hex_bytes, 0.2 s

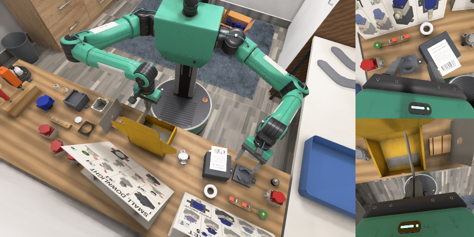R -103 780 482, -4 100 -4, -92 -2 40, 2. L 331 820 219, -27 87 -42, -67 14 73, 72. Base. Camera 964, 4 88 47, 100 -5 0

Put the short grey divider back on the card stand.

774A1D8917DE7FF805FFE8FFA187D977077899058F800800800
